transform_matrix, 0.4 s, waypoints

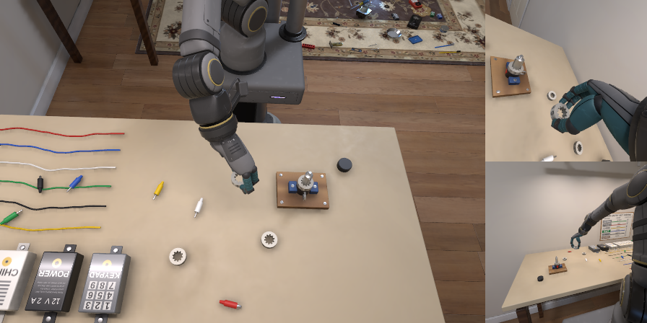R 525 14 137, -1 0 -100, 81 58 -1, 28, tips 13 18 104, 20 57 105, 5 58 105. Base. Camera 786 17 677, -48 0 -88, -4 100 2
matrix: -0.583 0.813 -0.006 0.525 0.813 0.583 -0.004 0.014 0.000 -0.007 -1.000 0.137; gripper: 0.028; thumb: 0.013 0.018 0.104; index: 0.020 0.057 0.105; middle: 0.005 0.058 0.105
base: 0.000 0.000 0.000

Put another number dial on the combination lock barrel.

matrix: -0.804 0.595 0.001 0.491 0.595 0.804 -0.002 0.161 -0.002 -0.002 -1.000 0.138; gripper: 0.013; thumb: 0.014 0.029 0.102; index: 0.020 0.052 0.104; middle: 0.005 0.052 0.104
